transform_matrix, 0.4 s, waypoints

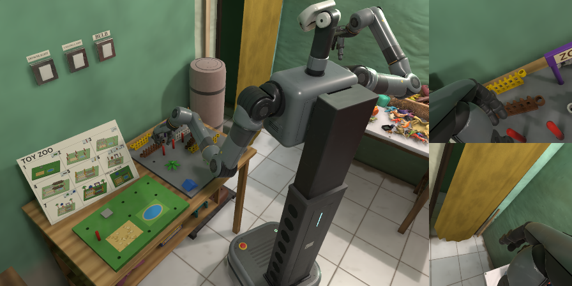R 360 -451 485, 0 -1 -100, 92 -39 0, 96, tips 17 -13 122, 29 106 123, 6 107 125, -18 107 121. L 523 415 103, 0 1 -100, -68 -73 -1, 26, tips 17 -25 124, 25 -68 125, 6 -68 125, -13 -40 66. Base. Camera -659 781 1107, 67 -38 -64, -47 -88 3
right matrix: 0.387 0.922 -0.001 0.360 0.922 -0.387 -0.007 -0.451 -0.007 0.002 -1.000 0.485; gripper: 0.096; thumb: 0.017 -0.013 0.122; index: 0.029 0.106 0.123; middle: 0.006 0.107 0.125; ring: -0.018 0.107 0.121
left matrix: 0.732 -0.682 0.002 0.523 -0.682 -0.732 0.011 0.415 -0.006 -0.009 -1.000 0.103; gripper: 0.026; thumb: 0.017 -0.025 0.124; index: 0.025 -0.068 0.125; middle: 0.006 -0.068 0.125; ring: -0.013 -0.040 0.066
base: 0.000 0.000 0.000

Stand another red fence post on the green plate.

right matrix: 0.387 0.922 0.000 0.360 0.922 -0.387 -0.007 -0.451 -0.007 0.002 -1.000 0.485
left matrix: 0.731 -0.682 -0.001 0.526 -0.682 -0.731 0.002 0.416 -0.002 -0.001 -1.000 0.084; gripper: 0.021; thumb: 0.017 -0.029 0.123; index: 0.025 -0.066 0.125; middle: 0.006 -0.065 0.125; ring: -0.013 -0.041 0.066
